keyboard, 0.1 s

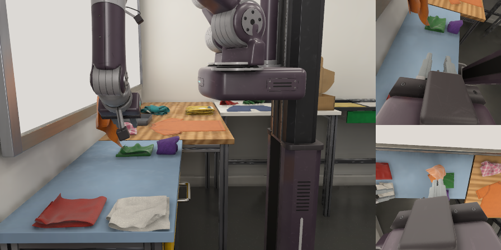R -281 -45 1097, -28 96 2, -21 -8 97, 2. L -166 153 839, -3 55 84, 100 -1 4, 32. Base. Camera 1136, 0 19 98, 100 1 0

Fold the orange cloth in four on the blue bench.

R> d10 f2 s9 k1 e4
